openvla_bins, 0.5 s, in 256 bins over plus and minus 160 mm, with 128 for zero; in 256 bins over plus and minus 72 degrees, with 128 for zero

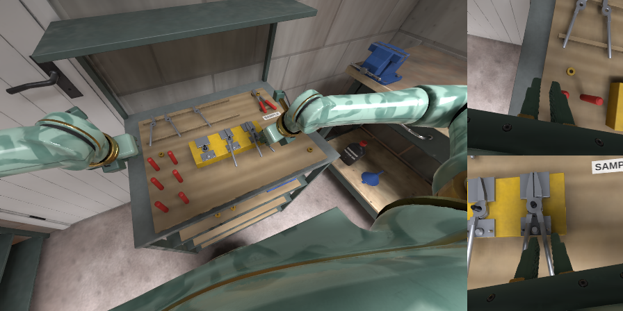R 109 -60 536, -27 16 95, 83 -47 31, 18. L -297 2 443, -20 10 98, 92 -32 22, 15. Base. Camera 483, 0 -56 -83

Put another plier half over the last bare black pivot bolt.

182 76 135 129 131 135 70 117 75 201 125 135 136 34 128 128 128
